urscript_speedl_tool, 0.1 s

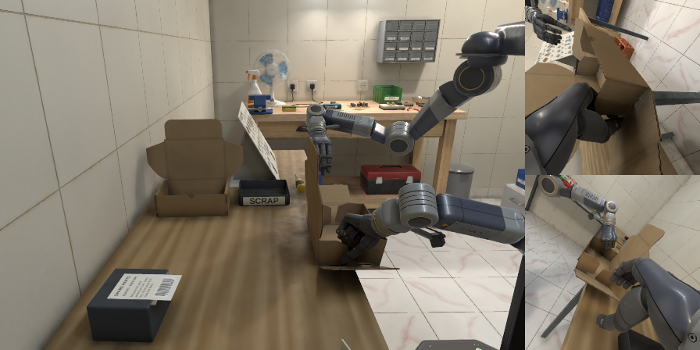R 197 373 1139, -1 91 -41, -3 -41 -91, 62, tips 15 8 125, 21 85 125, 4 86 125, -12 87 122, -27 84 111. L 187 463 757, -56 83 0, 0 0 -100, 0, tips 16 -42 123, 16 -53 125, 6 -45 63, -10 -43 56, -22 -42 51. Base. Camera 1289, 0 32 95, 100 1 0

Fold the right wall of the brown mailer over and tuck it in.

speedl(in_tool([-0.004, -0.040, 0.012, 0.00, 0.00, 0.00]), a=5) # right
rq_move(89) # right
set_thumb([0.000, 0.000, 0.000]) # right
set_index([0.000, 0.000, 0.000]) # right
set_middle([0.000, 0.000, 0.000]) # right
set_ring([0.000, 0.000, 0.000]) # right
set_little([0.000, 0.010, -0.009]) # right
speedl(in_tool([-0.001, -0.005, 0.000, 0.00, 0.00, 0.00]), a=5) # left
rq_move(254) # left
set_thumb([0.000, 0.000, 0.000]) # left
set_index([0.000, 0.000, 0.000]) # left
set_middle([0.000, 0.000, 0.000]) # left
set_ring([0.000, 0.000, 0.000]) # left
set_little([0.000, 0.000, 0.000]) # left
set_base([0.000, 0.000, 0.00])
